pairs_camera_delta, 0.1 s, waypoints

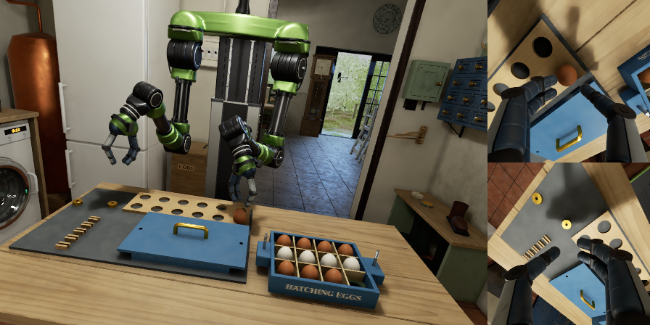R -410 -9 892, -20 96 21, 61 -4 79, 25, tips 0 -22 145, 12 20 146, -12 20 146. L -6 124 899, -7 96 26, 64 24 -73, 34, tips 0 26 145, 12 -25 147, -12 -25 147. Base. Camera 501, 12 -94 -32

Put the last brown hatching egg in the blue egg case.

R: position x=+1 y=+0 z=+0 rotation rx=-0.1 ry=+0.2 rz=-0.5 grip=+1 thumb thumb_x=+0 thumb_y=+0 thumb_z=+0 index index_x=+0 index_y=+0 index_z=+0 middle middle_x=+0 middle_y=+0 middle_z=+0 | L: position x=-4 y=+24 z=+7 rotation rx=-0.1 ry=-0.3 rz=+0.2 grip=+7 thumb thumb_x=+0 thumb_y=+4 thumb_z=+0 index index_x=+0 index_y=-4 index_z=+0 middle middle_x=+0 middle_y=-4 middle_z=+0 | base forward=+0 left=-1 turn_left=+0.0
